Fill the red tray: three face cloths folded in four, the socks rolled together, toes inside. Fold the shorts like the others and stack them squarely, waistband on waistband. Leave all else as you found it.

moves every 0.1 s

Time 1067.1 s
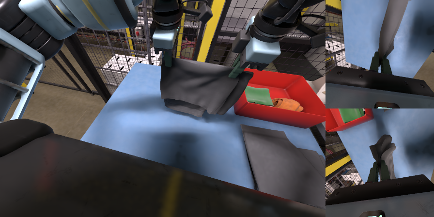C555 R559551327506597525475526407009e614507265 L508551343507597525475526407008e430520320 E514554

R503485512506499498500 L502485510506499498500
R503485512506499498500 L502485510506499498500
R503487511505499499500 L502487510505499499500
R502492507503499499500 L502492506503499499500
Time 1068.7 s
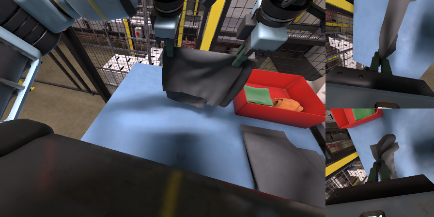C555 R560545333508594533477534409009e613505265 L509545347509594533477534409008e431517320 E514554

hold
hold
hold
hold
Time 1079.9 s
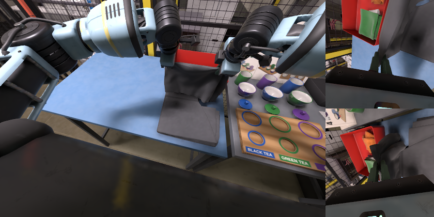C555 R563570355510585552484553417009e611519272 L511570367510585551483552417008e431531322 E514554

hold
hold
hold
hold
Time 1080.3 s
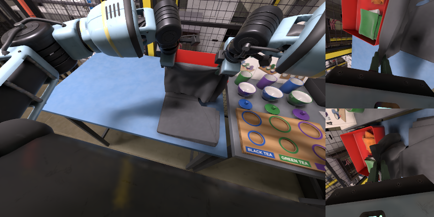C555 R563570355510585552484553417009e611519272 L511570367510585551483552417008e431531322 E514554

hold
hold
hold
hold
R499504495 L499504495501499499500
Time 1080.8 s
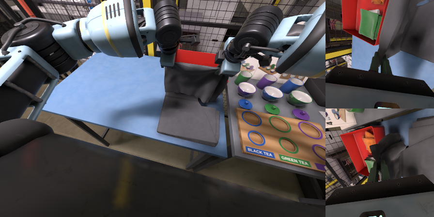C555 R563570355510585552484553417009e611519272 L511570367510585552483553417008e431531322 E514554

R499508491501500499500 L498508490502499499500
R498510489502500499500 L497510488502500500500
R498509488502500500500 L497509489
R498509488502500500500 L498509489502500500500e496502500
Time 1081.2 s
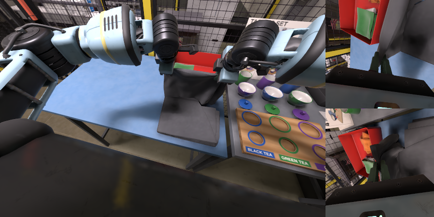C555 R562574350511583554484555418009e614520271 L510574362511584554484555418008e428533322 E514554

R498509489 L498509489e496502500
R498508488 L497508488501500500500e494501499
R498506487501500500500 L497506488e495500499
R498506487 L497507488501500500500e497504500
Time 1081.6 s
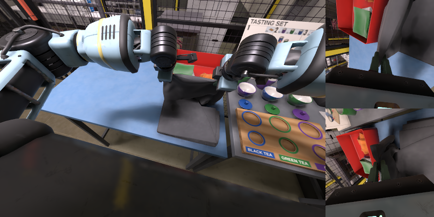C555 R561577345511583555484556419009e616521269 L509577357511583555484556419008e426533322 E514554

R498508487e503501497 L497508487501500500500e497505500
R498506487501501499500 L497506487
R498505486 L497506487
R497507484501500500500 L497507483501500500500
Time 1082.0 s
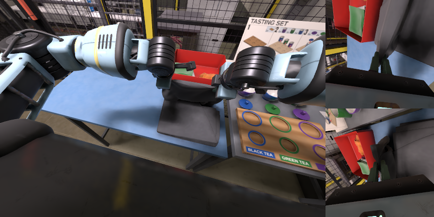C555 R560580339512582556484557420009e617522268 L508580350512582556484557419008e425535322 E514554

R497505482 L496505481
R497505479 L496505480
R497505479 L496505480
R496506480501500499500 L495505480501499500500
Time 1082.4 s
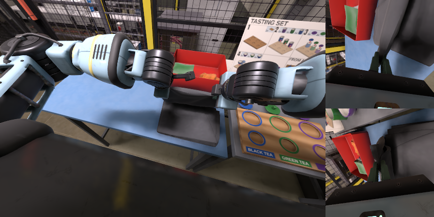C555 R558582330511581557484558420009e620523266 L506582342512581557484558420008e424536322 E514554

R496506480 L495506480
R497508480501500500500e501501498 L496508481501500500500
R497510481501500500500 L497510482502500500500
R497510482501500500500 L496511482
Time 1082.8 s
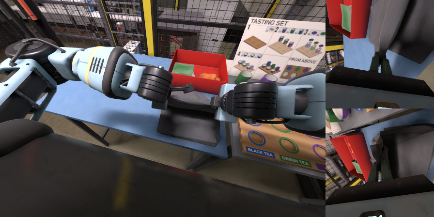C555 R556586321512580558484560421009e621524265 L505586333512580559485560421008e424539322 E514554

R497511482501500500500 L496511482501500500500e503504500
R497511482502500499500 L496511482501500500500e504504500
R498510483 L496511483502500500500
R498507490 L498507490
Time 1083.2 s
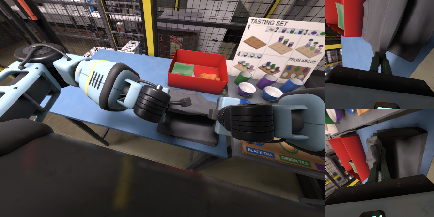C555 R555591314512579560485561422009e621527265 L503591326512579560485562423008e425542322 E514554

R500502497
hold
hold
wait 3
R499505495501500500500 L498505495
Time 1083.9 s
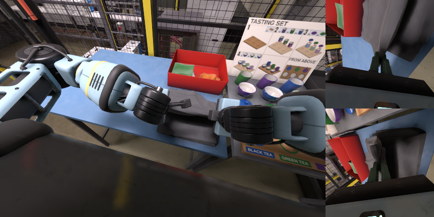C555 R555591314512579560485561423009e621528265 L503591326512579560485562423008e426542322 E514554

R498511491 L497511491501500500500
R498514489501500500500 L497514489
R498513489502500500500 L497513490501500500500
R498514489 L497513489502500500500
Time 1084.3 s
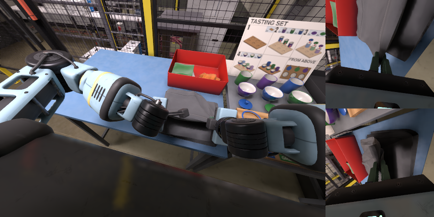C555 R554597309512578562485563424009e621532266 L502597321513578561485563424008e427546322 E514554

R497514489501500499500 L497513489
R497514489501500499500 L497514490
R498513489e496508504 L497514490501500500500
R498512491501500500500 L497512491
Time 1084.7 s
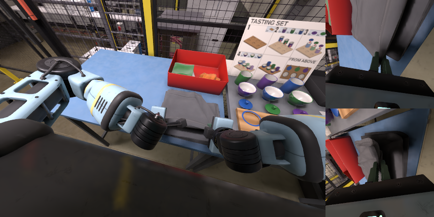C555 R553603305512577563485564425009e619537268 L501603316513577563485564425008e429551321 E514554

R498511493 L498511493501499499500e505506499
R499511494501500500500 L498511495502499499500
R499511494502500500500 L498510495
R498510494 L498510494501500500500
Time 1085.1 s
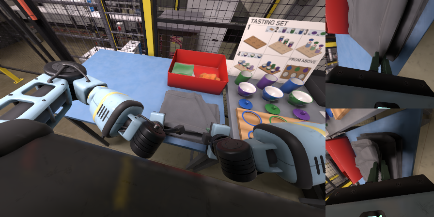C555 R552608302512575565485566426009e618541269 L500608314513575564486566426008e430554321 E514554

R499511494501500499500 L498511494501500500500
R499511494 L498511494501500500500
R499510494501500500500 L498510495501500500500
R499506496 L498506497
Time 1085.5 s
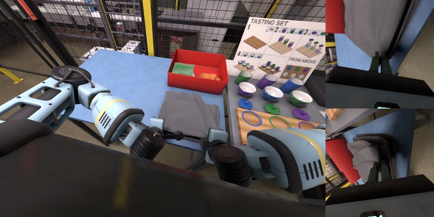C555 R551612300513574566485567427009e617545270 L500612312514574566486567427008e431557320 E514554

hold
hold
hold
R502502499 L501503499
R504503499 L503504499
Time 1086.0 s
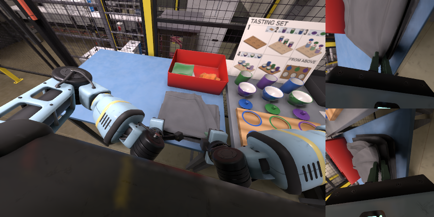C555 R552613300513574566485567427009e617546270 L500612312513574566486567427008e432558320 E514554

R505504499 L504505499
R505505499 L505506499
R506505499 L506506499
R507505499 L506507500
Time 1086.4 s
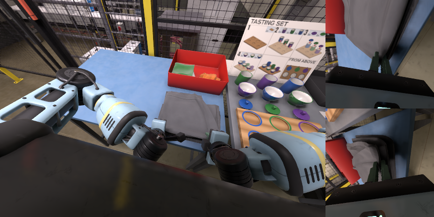C555 R553613300512574567486568428009e619547268 L501613311513574567486568428008e434559320 E514554

L505506500
R504504499
hold
R504504499498501499500
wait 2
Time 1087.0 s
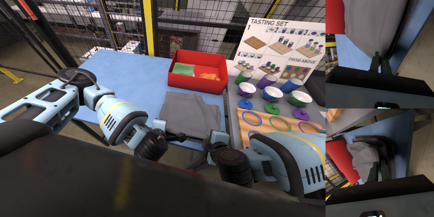C555 R554614300512573567486568428010e619547268 L502613311512573567486568428008e435559320 E514554

R503503499497501500510 L503506500497501500510
R503502498496501500512e500494501 L503505499496501500514
R503502498495501500500 L503505498495501500500
R502502498495500500512 L502505497495501500514
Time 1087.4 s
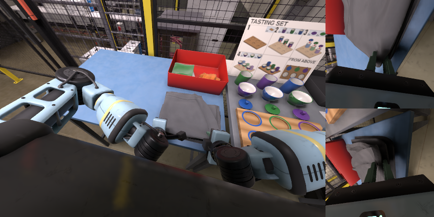C555 R554613300513576564485565426026e619545268 L502612312512575565486566426024e434558320 E514554

R502501497495500500500 L502505496495501500500
R501503496495500500500 L501507494494500501500
hold
R500503497497500500505 L500506495496501500507
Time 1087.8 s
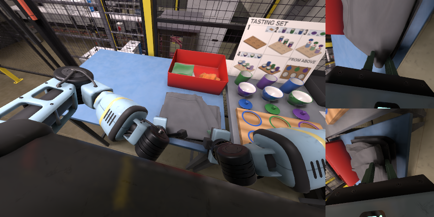C555 R554613299512578561484563424033e620543267 L502612312512577562485563424031e433558320 E514554

R499501493494500501500 L499504491493501501500
R498499488491500502506 L498502486490500502507
R498496487490499502500 L497500485488500502500
R498494487490499502503 L498498486489500502505
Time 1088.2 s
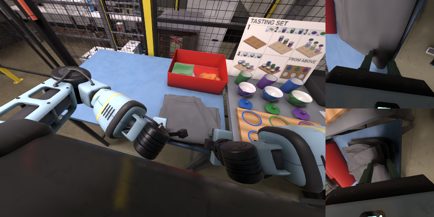C555 R553611295510585551483552416042e621541266 L501611307510585551484552416042e432558320 E514554

R497493488490500502500 L498495487489501502500e497494501
R497492490490500502500 L498492489490501501500e496492501
R499487496490500502500 L499486496490500502500
R501481502490500501500 L501481502490500502500
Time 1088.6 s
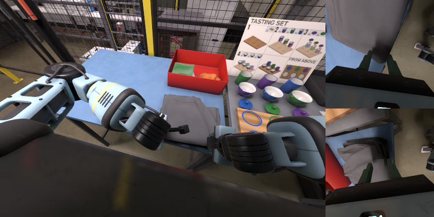C555 R553606291508592538482538409042e622536265 L501606303507592538482538409042e430554321 E514554

R501478505490500502500e502478495 L501478505490500502500
R501478505490500502500e502479495 L501477506490500502500
R501477505490500502500e502482495 L501477506490500502500
R501479505491500502500e501487496 L501479505491500502500
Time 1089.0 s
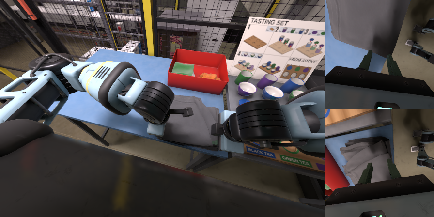C555 R553596294505597524481524405042e623527263 L501596305505597523481524405042e428548322 E514554

R500487504495500501500e501492498 L501487503495500501500
R500496501e499496500
Re500498500 L500500500
hold
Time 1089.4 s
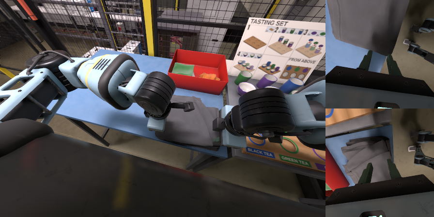C555 R553594294504598521481521404042e623525262 L501594306504598521481521404042e427546322 E514554

hold
hold
R494506496501501500492 L499506495501501499492
R487511492502502500484 L497511490503501499484
R484514490503502499500 L495513488503501499500
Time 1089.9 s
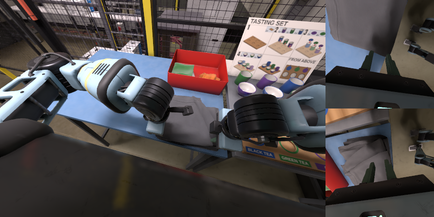C555 R550597293505597522480523405026e621526265 L500597304505597523480523405028e427548322 E514554

R484514490504501499492 L496513488503502499490
R485513490504501499500 L496514488503502500500
R485513490503502499492 L496514488503502500492
R485513490503502499500 L496514488503502499500
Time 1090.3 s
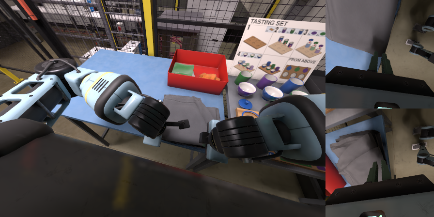C555 R543603288507596527478528407009e614530272 L499603299507596527478528407010e428552321 E514554

R486514491503501500500 L497513489504501499500
R491514492504501499500 L497513491504501499500
R496514494505500499500 L498514493504500499497
R498514495505500499500 L499515495505500499500
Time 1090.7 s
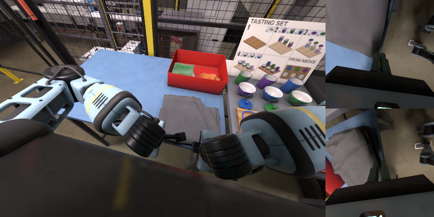C555 R539609285509594533477534409009e608536277 L497609295509594533477534409004e430557320 E514554

R499514495505500499491e491510506 L499515495505500499495
R499515495505500499500 L499514495505500499500
R499514495505500499500 L499514495505500499500
R500513497504500499500 L499513497504500499500
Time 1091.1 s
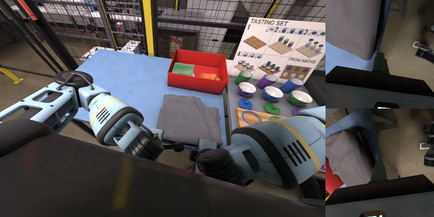C555 R539615283510591540478541412000e604541280 L497615292510591540478541412000e432562319 E514554

R500512500503500499500 L500512500503500499500e502505499
R500512502502500499500 L500512501502500499500e502504499
R500511501502500499500 L500511501502500500500e501505499
R500507500 L500507500501500500500
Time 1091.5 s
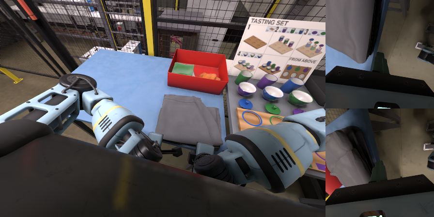C555 R539620283511589544478545413000e602546280 L497620293511589544478545413000e433564319 E514555

R500502500
hold
hold
R501500503 L501500504
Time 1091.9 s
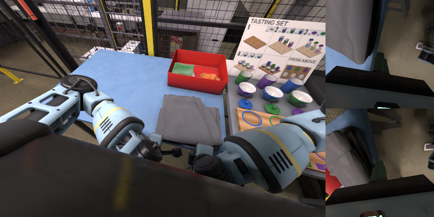C555 R539621283511589544478545414000e602546281 L497621293511589544478545413000e433564318 E514554

R501500505 L501500506
R501500506 L501500507
R502500506 L502500507
R502500505 L502500506
